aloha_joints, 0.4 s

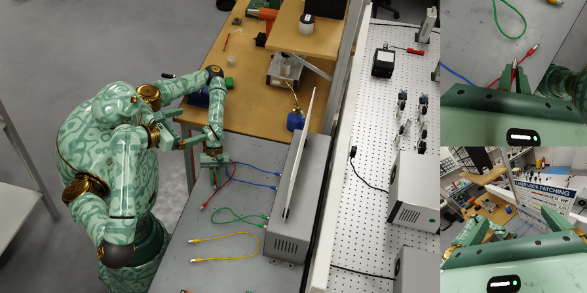R joints 116 39 -42 118 -113 86 19, 367 -46 566, 54 79 -29, 81 -58 -8, 110. L joints 88 60 -98 135 -124 60 -8, 371 128 68, 17 -48 -86, -94 -35 2, 12. Torso joints 347. Base. Camera 752 -866 1475, -22 63 -75, 95 32 -1
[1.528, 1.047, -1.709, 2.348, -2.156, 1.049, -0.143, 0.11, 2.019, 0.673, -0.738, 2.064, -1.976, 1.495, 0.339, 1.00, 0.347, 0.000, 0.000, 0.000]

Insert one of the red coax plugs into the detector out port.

[1.543, 1.185, -1.661, 2.261, -2.231, 1.088, 0.100, 0.00, 2.017, 0.674, -0.738, 2.066, -1.976, 1.495, 0.340, 1.00, 0.347, 0.000, 0.000, 0.000]
